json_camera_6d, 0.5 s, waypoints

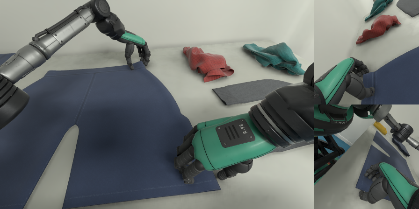R 92 132 264, 2 71 70, -100 4 0, 45, tips 15 17 125, 21 77 125, 4 77 125, -12 76 122, -28 79 110. L -72 -162 568, 3 71 71, -81 43 -39, 45, tips 15 -15 125, 21 -75 125, 4 -75 125, -12 -75 122, -28 -79 110. Base. Head 6 22. Camera 1078, -4 -71 -70
{"right": {"position": [0.092, 0.132, 0.264], "rotation": [0.025, 0.704, -0.710, -0.999, 0.035, -0.001], "gripper": 0.045, "thumb": [0.015, 0.017, 0.125], "index": [0.021, 0.077, 0.125], "middle": [0.004, 0.077, 0.125], "ring": [-0.012, 0.076, 0.122], "little": [-0.028, 0.079, 0.110]}, "left": {"position": [-0.072, -0.162, 0.568], "rotation": [0.580, 0.563, -0.589, -0.814, 0.426, -0.394], "gripper": 0.045, "thumb": [0.015, -0.015, 0.125], "index": [0.021, -0.075, 0.125], "middle": [0.004, -0.075, 0.125], "ring": [-0.012, -0.075, 0.122], "little": [-0.028, -0.079, 0.110]}, "base": [0.000, 0.000, 0.000], "head": [0.100, 0.380]}

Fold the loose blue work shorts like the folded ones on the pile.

{"right": {"position": [0.094, 0.134, 0.267], "rotation": [0.020, 0.701, -0.713, -0.999, 0.038, 0.010], "gripper": 0.031, "thumb": [0.015, 0.025, 0.125], "index": [0.021, 0.070, 0.125], "middle": [0.004, 0.069, 0.125], "ring": [-0.012, 0.066, 0.122], "little": [-0.028, 0.074, 0.110]}, "left": {"position": [-0.072, -0.161, 0.570], "rotation": [0.588, 0.558, -0.586, -0.808, 0.433, -0.400], "gripper": 0.030, "thumb": [0.015, -0.022, 0.125], "index": [0.021, -0.065, 0.125], "middle": [0.004, -0.065, 0.125], "ring": [-0.012, -0.066, 0.122], "little": [-0.028, -0.072, 0.110]}, "base": [0.000, 0.000, 0.000], "head": [0.113, 0.388]}
